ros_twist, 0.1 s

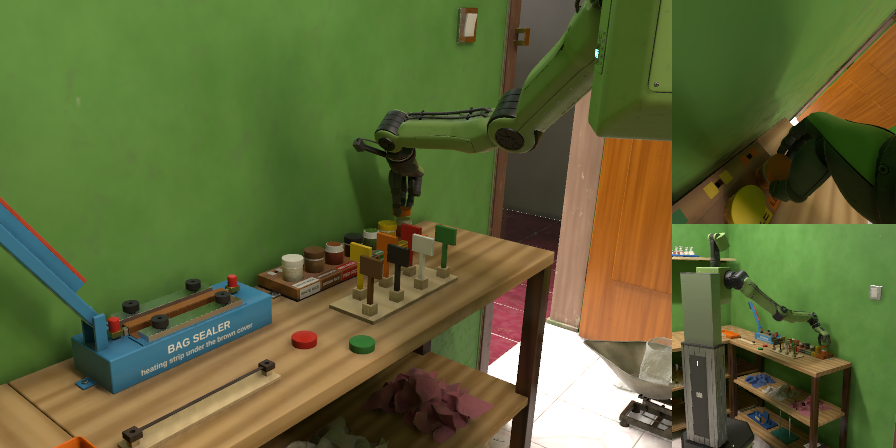R 445 -640 893, -1 0 -100, -17 -99 1, 36, tips 15 20 124, 23 71 125, 7 71 125, -10 43 55. Base. Camera 222 816 1320, 24 -92 -30, -97 -26 1

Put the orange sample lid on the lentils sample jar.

twist: {linear: {x: 0.000, y: -0.006, z: -0.006}, angular: {x: -0.01, y: 0.06, z: -0.09}}
gripper: {position: 0.021}
thumb: {thumb_x: 0.000, thumb_y: 0.000, thumb_z: 0.000}
index: {index_x: 0.000, index_y: 0.000, index_z: 0.000}
middle: {middle_x: 0.000, middle_y: 0.000, middle_z: 0.000}
ring: {ring_x: 0.000, ring_y: 0.000, ring_z: 0.000}
cmd_vel: {linear: {x: 0.000, y: 0.000}, angular: {z: 0.00}}
